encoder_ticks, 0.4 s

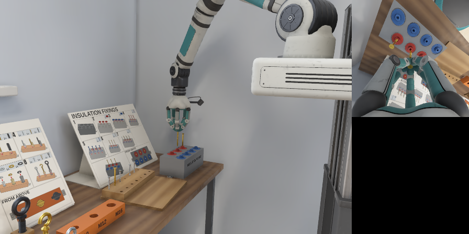R joints 37 55 90 0 35 -103, 524 -346 181, 0 0 -100, 39 92 0, 0, tips 0 -8 144, 7 -3 144, 5 6 144, -5 7 144, -8 -2 144. Torso joints 864. Base. Camera 99 858 432, 34 -93 -15, -94 -35 3
2466,2674,3070,2046,2446,870,0,0,-8,144,7,-3,144,5,6,144,-5,7,144,-8,-2,144,864,0,0,2048

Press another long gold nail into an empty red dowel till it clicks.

2464,2692,3060,2046,2437,872,0,0,3,137,-9,2,132,-7,-8,131,5,-7,132,8,4,132,864,0,0,2048
